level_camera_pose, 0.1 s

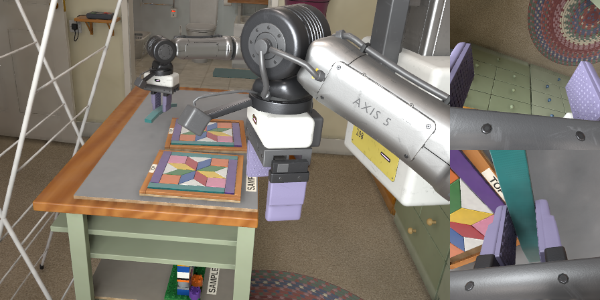R -174 462 1333, -1 100 0, -95 -1 32, 23. L 68 263 483, 0 100 0, -16 0 99, 94. Base. Camera 1419, 2 41 91, 100 -5 0
R457616583499600500405499532023 L517566371500600500484500599094 B500500500

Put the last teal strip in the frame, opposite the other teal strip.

R462615586500600500412501548021
